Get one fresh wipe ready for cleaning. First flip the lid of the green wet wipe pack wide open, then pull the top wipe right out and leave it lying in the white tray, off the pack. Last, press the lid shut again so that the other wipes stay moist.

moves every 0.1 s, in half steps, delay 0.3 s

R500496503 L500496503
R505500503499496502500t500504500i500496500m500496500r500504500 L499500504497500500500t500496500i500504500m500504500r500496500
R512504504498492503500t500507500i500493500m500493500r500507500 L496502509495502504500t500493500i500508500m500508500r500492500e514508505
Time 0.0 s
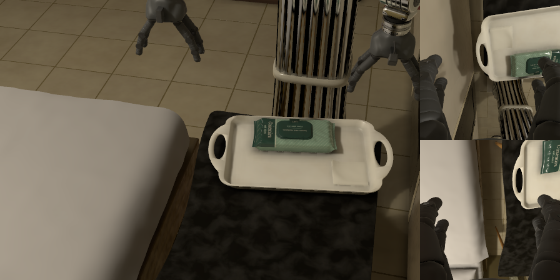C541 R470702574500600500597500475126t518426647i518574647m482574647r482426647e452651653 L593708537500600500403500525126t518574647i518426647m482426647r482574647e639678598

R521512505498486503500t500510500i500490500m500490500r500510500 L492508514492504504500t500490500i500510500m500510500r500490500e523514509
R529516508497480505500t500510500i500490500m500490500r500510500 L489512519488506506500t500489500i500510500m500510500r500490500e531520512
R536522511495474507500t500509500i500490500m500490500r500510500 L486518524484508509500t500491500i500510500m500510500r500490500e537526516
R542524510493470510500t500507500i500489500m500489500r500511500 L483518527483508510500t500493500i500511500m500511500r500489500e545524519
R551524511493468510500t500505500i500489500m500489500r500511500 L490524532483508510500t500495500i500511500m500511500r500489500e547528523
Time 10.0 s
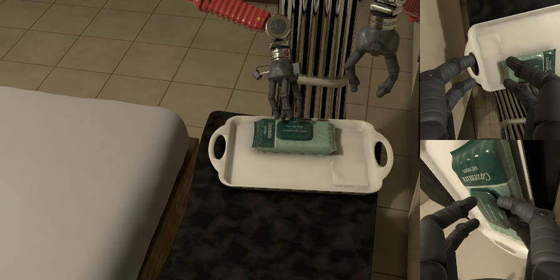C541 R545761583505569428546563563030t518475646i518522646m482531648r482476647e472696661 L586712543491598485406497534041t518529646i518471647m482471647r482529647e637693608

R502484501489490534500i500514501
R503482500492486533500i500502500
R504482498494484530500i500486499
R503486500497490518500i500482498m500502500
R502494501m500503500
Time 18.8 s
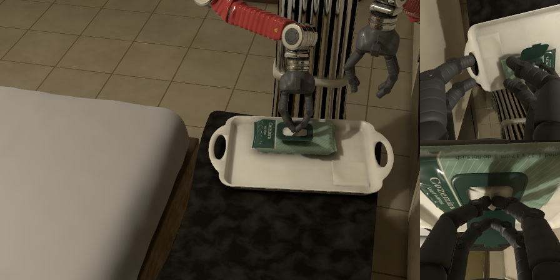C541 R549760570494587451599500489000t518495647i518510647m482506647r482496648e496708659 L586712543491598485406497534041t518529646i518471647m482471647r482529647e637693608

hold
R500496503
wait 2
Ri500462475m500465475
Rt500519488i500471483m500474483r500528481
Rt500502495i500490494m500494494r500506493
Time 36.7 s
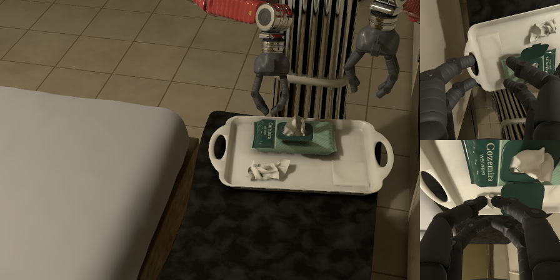C541 R535748574494586450599500489004t519490646i518510647m482510646r482490646e484706664 L586712543491598485406497534041t518529646i518471647m482471647r482529647e637693608

R541520511
R531526505
R523524499
R509518487
R504512473
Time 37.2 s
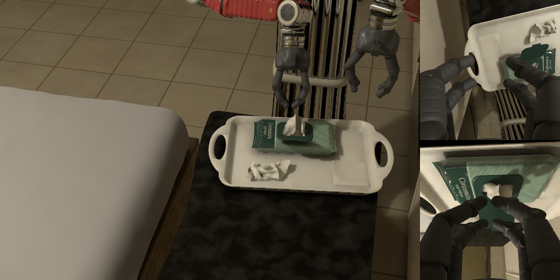C541 R548752581494587450599500489005t519489646i518510647m482510646r482489646e492710665 L586712543491598485406497534041t518529646i518471647m482471647r482529647e637693608

R498512464
R496518461
R496526463
R497530469
R498528479
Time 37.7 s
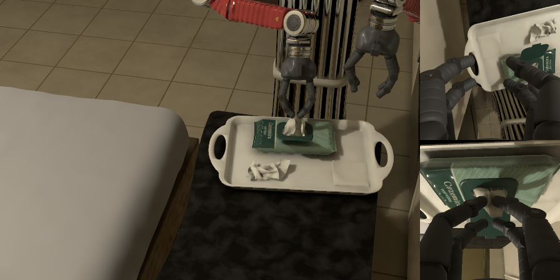C541 R550757575494587450599500489005t519489646i518510647m482510646r482489646e495709661 L586712543491598485406497534041t518529646i518471647m482471647r482529647e637693608

R499524487
R501514496
hold
R500486500
R498468499
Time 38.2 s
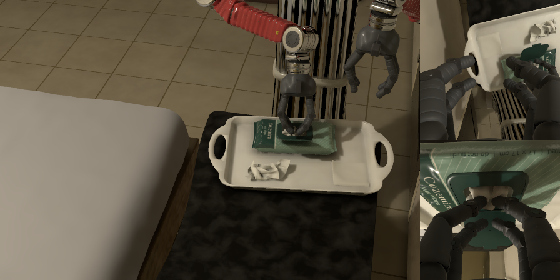C541 R549765568494587450599500489005t519489646i518510647m482510646r482489646e499709659 L586712543491598485406497534041t518529646i518471647m482471647r482529647e637693608

R500450497
R500442497t500498500i500502500m500503500r500498500
R499444492t500495500i500506500m500506500r500495500
R498448486t500495500
R499452477
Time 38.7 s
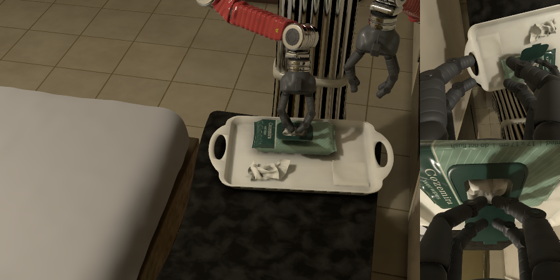C541 R549758568494587450599500489005t519489646i518510647m482510646r482489646e497707658 L586712543491598485406497534041t518529646i518471647m482471647r482529647e637693608

R498456474
R500472483
hold
hold
hold
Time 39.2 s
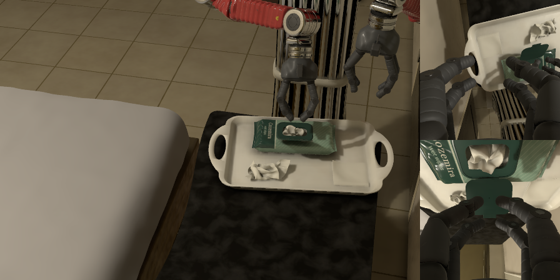C541 R549747563494587450599500489016t519484646i518516647m482516646r482485646e497703653 L586712543491598485406497534041t518529646i518471647m482471647r482529647e637693608

R499500484
R497504466
R495504455
R494504457497500500500
R494504457
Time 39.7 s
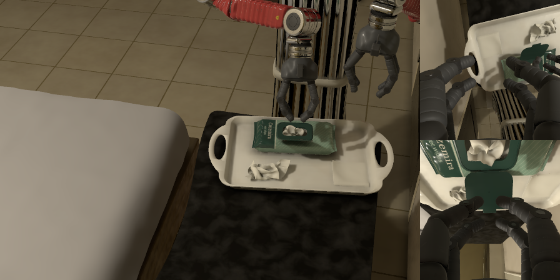C541 R548747559494587450599500489016t519484646i518516647m482516646r482484646e499702651 L586712543491598485406497534041t518529646i518471647m482471647r482529647e637693608

R496504456496500499500
R496504456496500499500
R496506463494500501500
R496508471
R498512479497498500500
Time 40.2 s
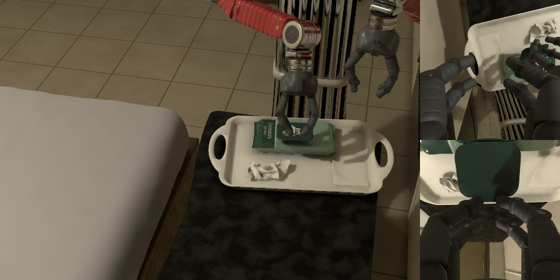C541 R547749547494586448599500489016t519484646i518516647m482516646r482484646e504698645 L586712543491598485406497534041t518529646i518471647m482471647r482529647e637693608

R498516486
R499516492497500500500
R502514504
R505512518
R502496528
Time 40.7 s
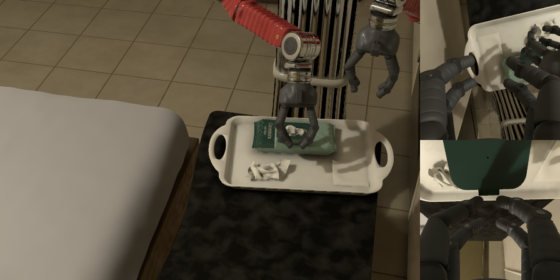C541 R546753541494584446599500489016t519484646i518516647m482516646r482484646e507697643 L586712543491598485406497534041t518529646i518471647m482471647r482529647e637693608

R503476534
R503462541503500500500
R505464549
R507470561506500499500
R508482569506500499500
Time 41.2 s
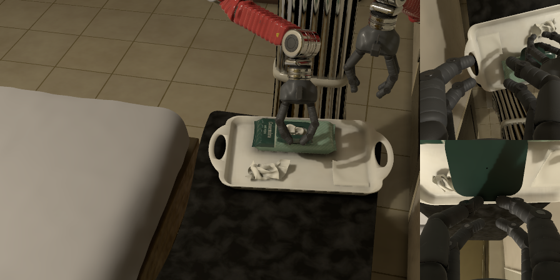C541 R547751548494584446599500489016t519484646i518516647m482516646r482484646e503700647 L586712543491598485406497534041t518529646i518471647m482471647r482529647e637693608

R508498576507500500500
R508508572504500501500
R508522566
R507534561
R507540549
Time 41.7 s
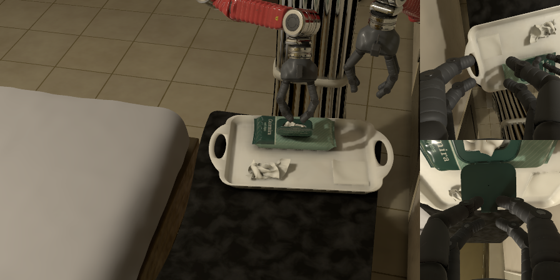C541 R549748565494586450599500489016t519484646i518516647m482516646r482484646e497705655 L586712543491598485406497534041t518529646i518471647m482471647r482529647e637693608

R505542538
R503544524
R501540513
R500534503
R502526501
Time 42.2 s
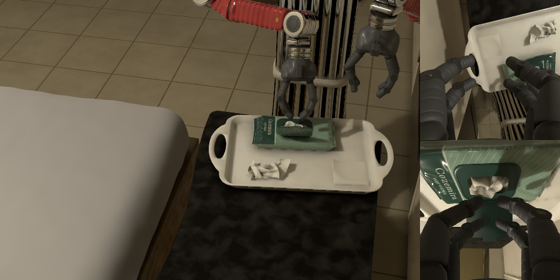C541 R550759576494587450599500489016t519484646i518516647m482516646r482484646e495710663 L586712543491598485406497534041t518529646i518471647m482471647r482529647e637693608

R502520501
R500516503
R500512503
R499510504
R499508504
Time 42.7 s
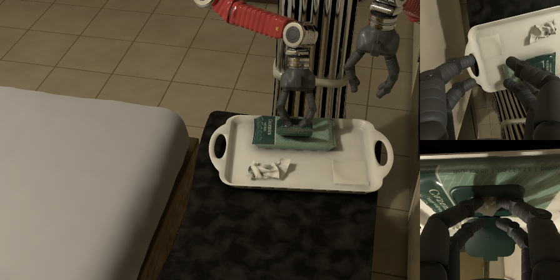C541 R550765576494586450599500489015t518484646i518515646m482516646r482484646e496712665 L586712543491598485406497534041t518529646i518471647m482471647r482529647e637693608

hold
Ri500503501
hold
Ri500504501
Rt500499501i500504502
